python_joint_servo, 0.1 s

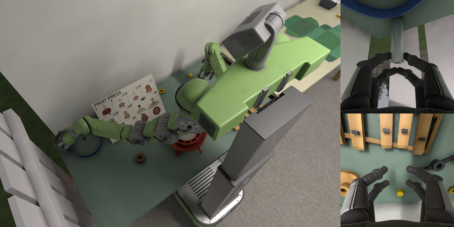R joints 14 13 2 100 119 152 14, 484 -290 53, 2 3 -100, 2 100 3, 40, tips 18 -28 147, 18 28 146, -18 28 146, -18 -28 146. L joints 39 32 7 48 -14 -47 -44, 592 702 69, 39 68 -62, -87 50 0, 21, tips 19 18 146, 18 -18 146, -18 -5 142, -18 6 142. Torso joints 739. Base. Camera -247 544 1220, 45 -33 -83, -59 -81 0
right.servo_j([0.253, 0.233, 0.033, 1.743, 2.074, 2.656, 0.243])
right.gripper.move(0.040)
right.move_thumb(0.018, -0.028, 0.147)
right.move_index(0.018, 0.028, 0.146)
right.move_middle(-0.018, 0.028, 0.146)
right.move_ring(-0.018, -0.028, 0.146)
left.servo_j([0.679, 0.567, 0.125, 0.832, -0.243, -0.819, -0.764])
left.gripper.move(0.021)
left.move_thumb(0.019, 0.018, 0.146)
left.move_index(0.018, -0.018, 0.146)
left.move_middle(-0.018, -0.005, 0.142)
left.move_ring(-0.018, 0.006, 0.142)
torso.move(0.739)
base.move(0.000, 0.000, 0.000)

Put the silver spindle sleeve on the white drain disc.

right.servo_j([0.254, 0.233, 0.033, 1.743, 2.074, 2.656, 0.242])
left.servo_j([0.664, 0.486, 0.210, 0.938, -0.176, -0.945, -0.804])
left.gripper.move(0.006)
left.move_thumb(0.019, 0.001, 0.139)
left.move_index(0.018, 0.006, 0.136)
left.move_middle(-0.018, 0.004, 0.136)
left.move_ring(-0.018, -0.004, 0.137)
